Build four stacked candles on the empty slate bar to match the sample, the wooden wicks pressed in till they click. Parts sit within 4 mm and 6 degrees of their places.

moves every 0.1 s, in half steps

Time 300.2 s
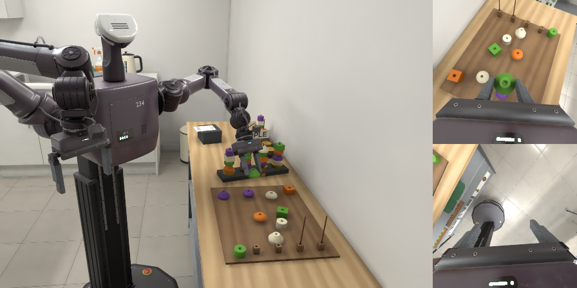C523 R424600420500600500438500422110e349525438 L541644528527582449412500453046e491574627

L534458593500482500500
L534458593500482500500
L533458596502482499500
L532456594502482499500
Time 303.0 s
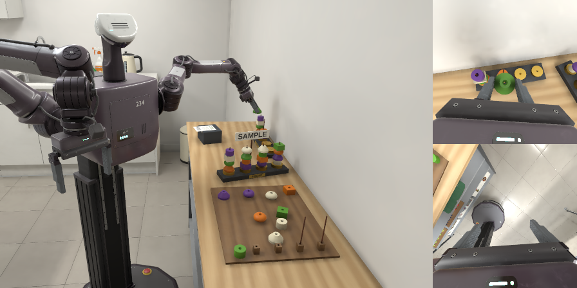C523 R424600421500600500438500422110e349525438 L561629678557582493488500401046e461565636

L495520507
L496510500
L497502499
L497500499
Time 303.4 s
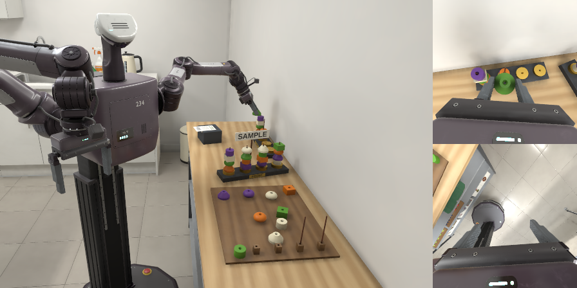C523 R424600420500600500438500422110e349525438 L561632679557582493488500401046e461566636

hold
hold
L497498499
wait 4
L496496497
hold
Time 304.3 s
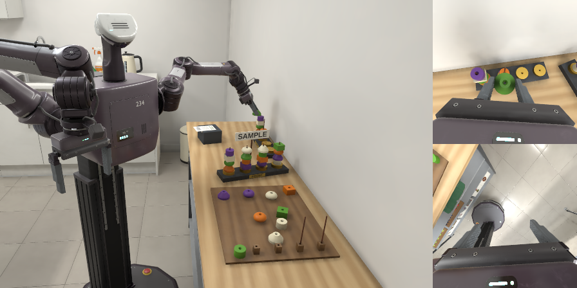C523 R424600421500600500438500422110e349525438 L561632679557582493488500401046e461566636

hold
hold
L514502497
L532506496
L546510493
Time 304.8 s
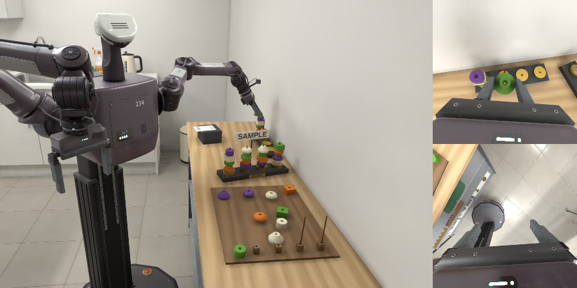C523 R424600421500600500438500422110e349525438 L564632678557582493488500401046e464567636

L549514493
L534518495
L512522498
L499530498
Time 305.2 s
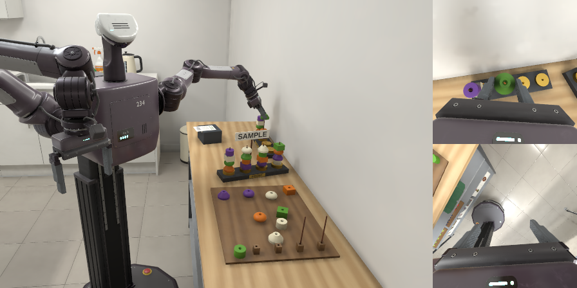C523 R424600421500600500438500422110e349525438 L572637677557582493488500401046e472569635

L496540500
L497554499
L499560498
L499548498
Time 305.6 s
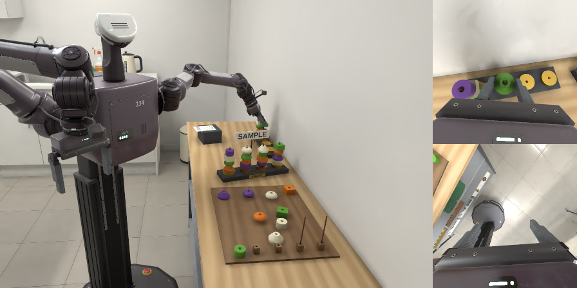C523 R424600421500600500438500422110e349525438 L572649677557582493488500401046e473575635

L497528499
hold
L495500498
hold
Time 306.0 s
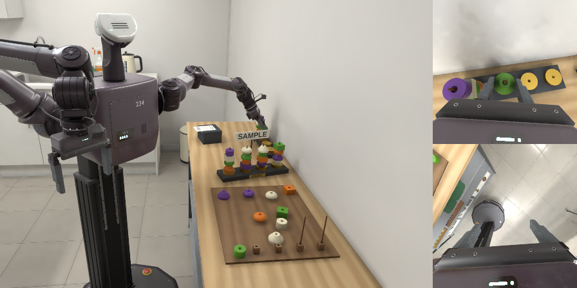C523 R424600420500600500438500422110e349525438 L572652677557582493488500401046e473576635

hold
L497502499500500500516
hold
hold
hold
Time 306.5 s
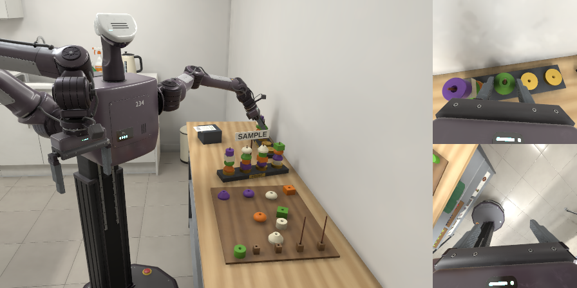C523 R424600421500600500438500422110e349525438 L572653677557582493488500401055e473576635

hold
hold
L496484500
L496466500e499494498
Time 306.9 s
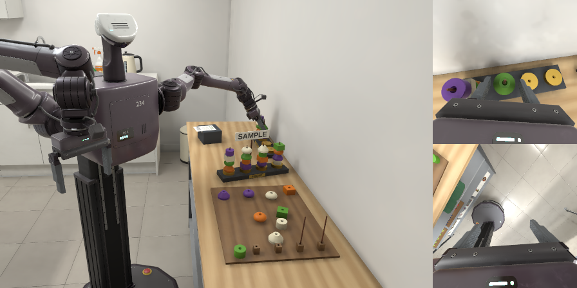C523 R424600421500600500438500422110e349525438 L572652677557582493488500401062e473576635

L497444495
L500418484
L504414461
L507428434498502501500
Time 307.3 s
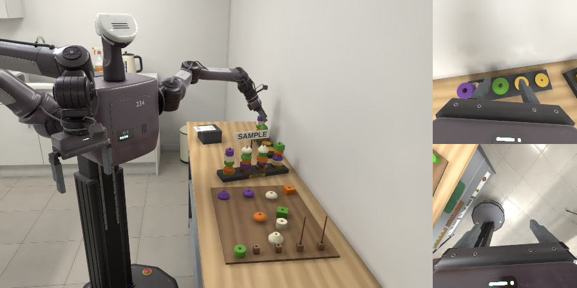C523 R424600421500600500438500422110e349525438 L573637673557582494488500401062e469570635

L512452411498504501500
L515474400500506500500
L517490394e484510504
L516500393500504500500e493516504
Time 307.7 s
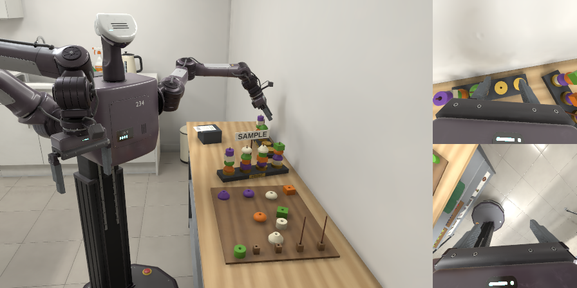C523 R424600420500600500438500422110e349525438 L576630652557582492485500401062e464568636

L516502393500506500500
L515504391
L515502391499504498500
L515502391499506498500
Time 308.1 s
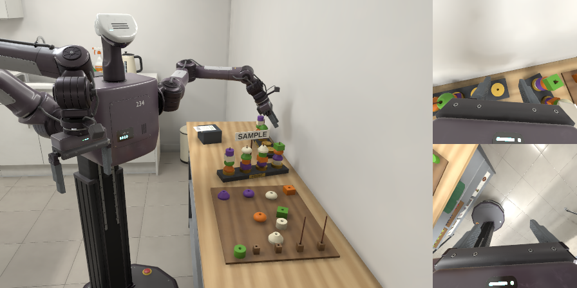C523 R424600421500600500438500422110e349525438 L580631628557582490482501402062e466570636

L513504392498506501500
L511504393498504501500e534514495
L510502391500504500500e536514494
L505502390500506500500e541510491
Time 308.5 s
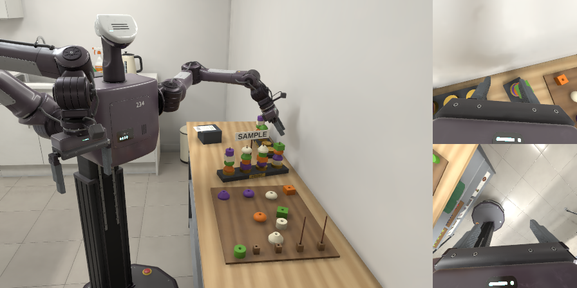C523 R424600421500600500438500422110e349526439 L583632604556582488479500402062e473572635

L499502391e544512489
L492502392499504498500
L485504391500506500500
L479504393
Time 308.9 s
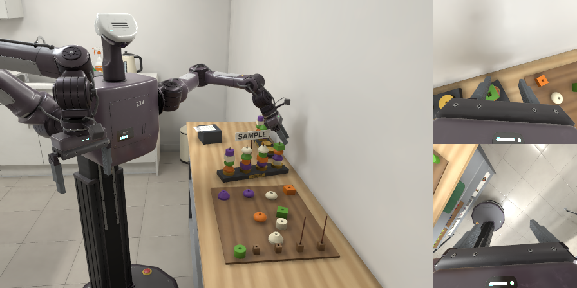C523 R424600421500600500438500422110e349525438 L582634580556582486475500403062e482574632

L475504393500504500500
L468504394500506500500
L462502395
L455502399500504500500
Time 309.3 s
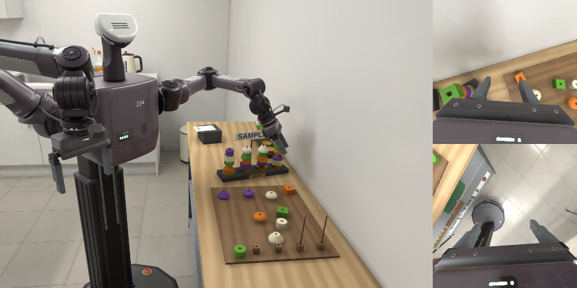C523 R424600421500600500438500422110e349525438 L576635556555582484472500404062e493577627

L453508403500504500500
L452516405500504500500
L454536413500504500500
L459558427499504498500
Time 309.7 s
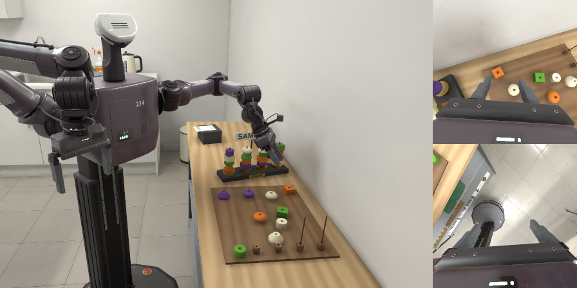C523 R424600420500600500438500422110e349525438 L566639536555582483469500405062e505581618

L469578449
L483588473500502500500
L492576490
L496550497
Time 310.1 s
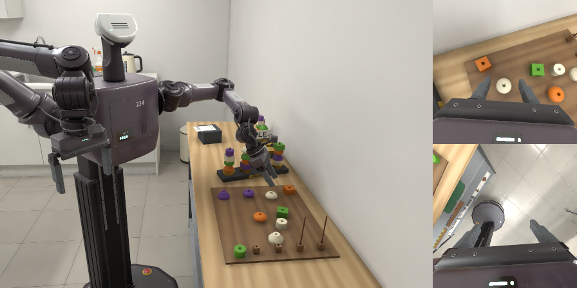C523 R424600420500600500438500422110e349525438 L561657528554582482468500405062e509586613

L498526501
L498512501
L498502501
hold
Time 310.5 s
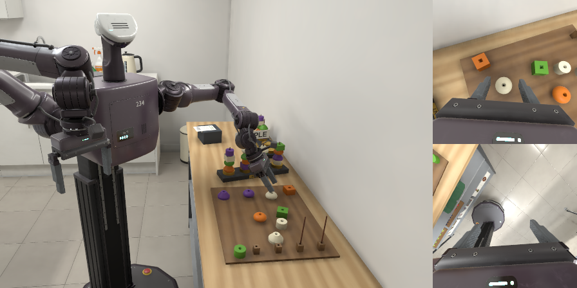C523 R424600420500600500438500422110e349525438 L561661528554582482468500405062e509586613

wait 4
L499498503
hold
hold
hold
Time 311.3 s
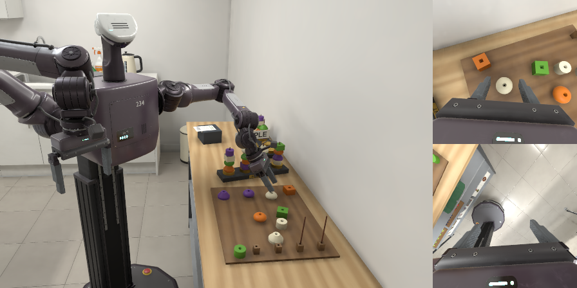C523 R424600420500600500438500422110e349525438 L562661528554582482468500405062e509586613

L498512501
L498528501
L498540501
L498544501
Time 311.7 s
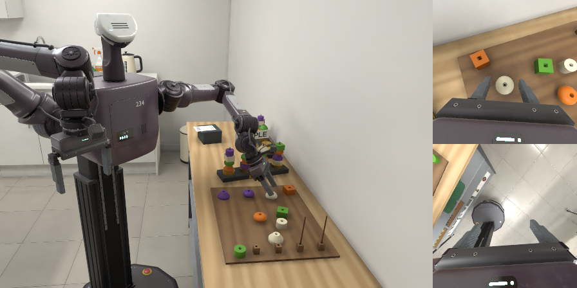C523 R424600420500600500438500422110e349525438 L562667528554582482468500405062e509587613

L497534499
L497520499
L496508500
hold
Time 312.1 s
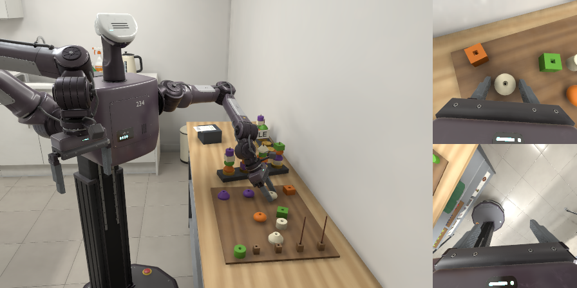C523 R424600420500600500438500422110e349525438 L562672528554582482468500405062e510589612

hold
L498498501
L498498501500500500460
L498498501500500500460
L498498501500500500460
hold
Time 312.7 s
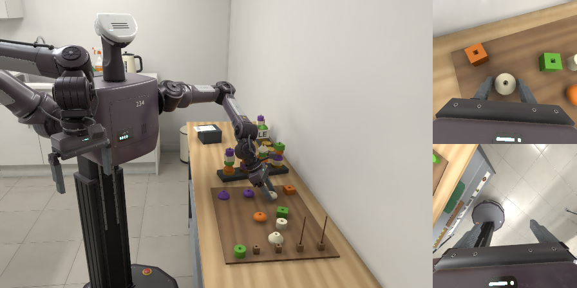C523 R424600420500600500438500422110e349525438 L561672528554582482468500405048e510589612

L498498501500500500460
L498498501500500500490
L500494500500500500490
L500480500500500500490
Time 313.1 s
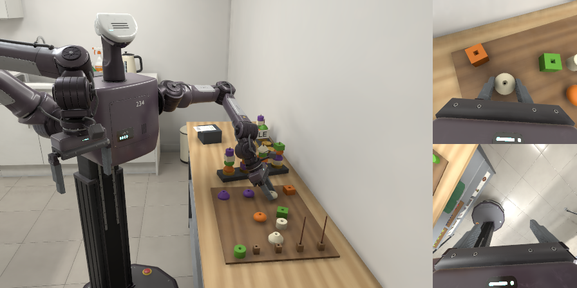C523 R424600420500600500438500422110e349525438 L562672528554582482468500405044e510589612

L498458501
L499430510499498498500
L503408521500496500500
L507400537500494500500
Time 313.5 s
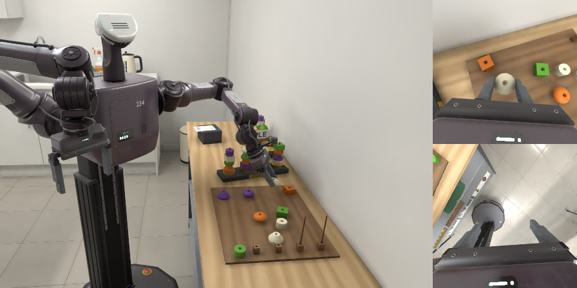C523 R424600420500600500438500422110e349525438 L562655531555582482469500405044e507585615

L510406551500490500500
L514416566500488500500
L518426577501486502500e463482532
L521436587500484500500e458486532
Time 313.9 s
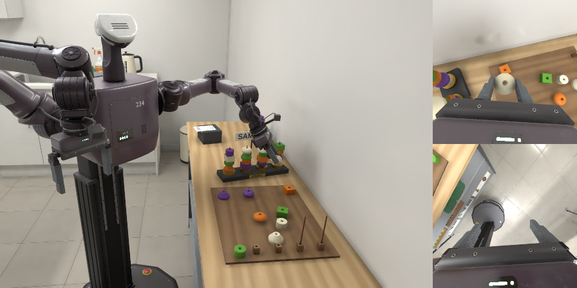C523 R424600420500600500438500422110e349526438 L566638547556582487479500402044e500579622

L523446595500482500500e456490532
L523456599500482500500e454488528
L522464602500482500500
L522468605502482499500
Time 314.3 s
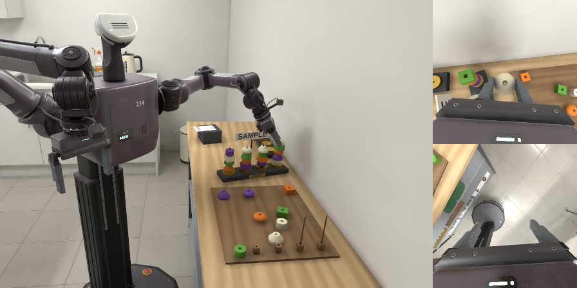C523 R424600421500600500438500422110e349525438 L572629569557582495492499400044e488576629

L522470602502482499500
L523472604500480500500
L522474605500480500500
L518474607502480499500e471484509
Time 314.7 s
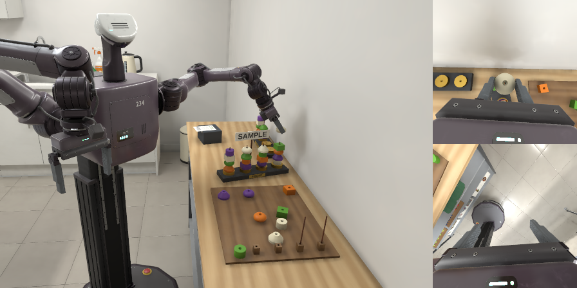C523 R424600421500600500438500422110e349525438 L577623592557582504507500400044e480574633

L515476606502482499500e472480507
L509480607500482500500e473484506
L505482607500480500500e476496506
L497486609502480499500
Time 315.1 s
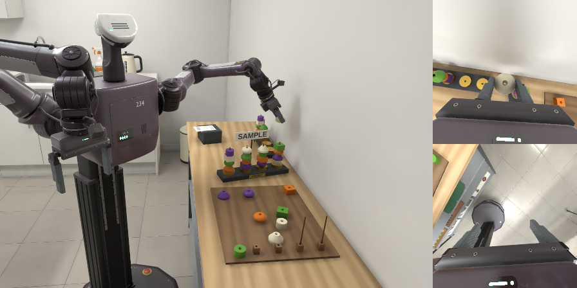C523 R424600421500600500438500422110e349525438 L580619616556582512521500402044e474571634

L490494609502480499500
L482498608500480500500
L474502606500480500500
L463510603502480499500
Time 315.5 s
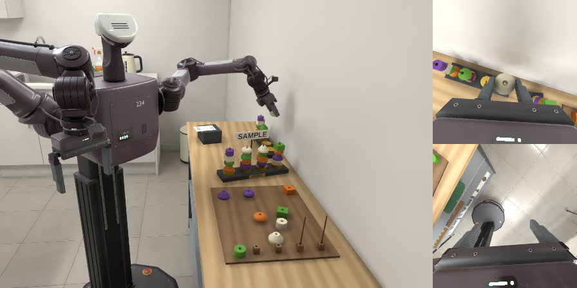C523 R424600421500600500438500422110e349525438 L576620640553582520536500407044e467569635

L457516600502482499500e460504506
L453520597499482498500e463516507
L454524594499482498500e464518506
L457528591500484500500e472514504
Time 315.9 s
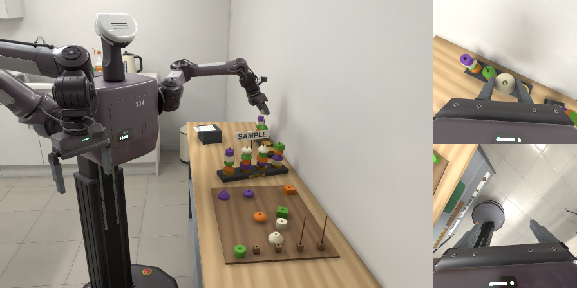C523 R424600421500600500438500422110e349525438 L567625661550582527548499412044e459571637

L461530579502486499500
L473526550502490499500
L483518523
L493510508
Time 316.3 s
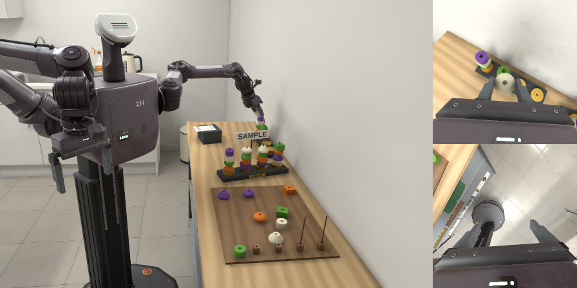C523 R424600421500600500438500422110e349525438 L562631671549582531553500415044e455572637

L497504502
L498502501
hold
hold
hold
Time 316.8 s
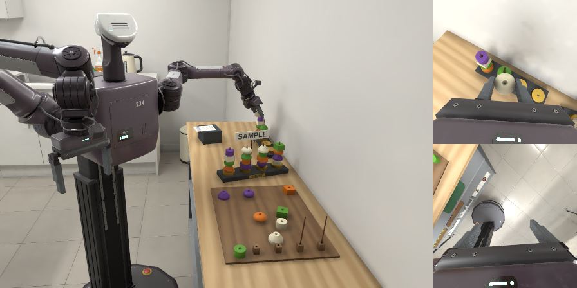C523 R424600421500600500438500422110e349525438 L562632672549582531553500415044e455572637

hold
hold
L495498498
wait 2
L497496499
hold
L500498500
